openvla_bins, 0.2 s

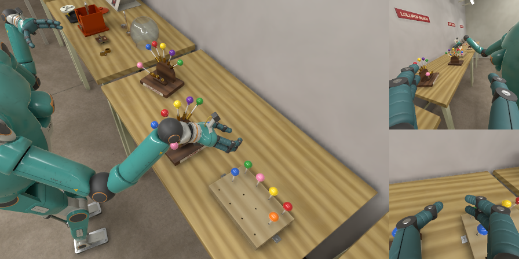R 124 23 859, 82 8 57, 37 67 -64, 41, tips 0 -30 145, 12 28 147, -12 29 146. L -642 -408 1118, 84 45 -30, -54 74 -40, 126, tips 0 75 145, 12 -74 147, -12 -74 147. Base. Camera 1690, 0 -66 -76

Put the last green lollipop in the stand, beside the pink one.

146 161 129 133 129 139 83 128 128 128 128 128 128 128 128 128 128 128 128 128 128 128 255 128 128 128 128 128 128 128 128 128 128 128 128
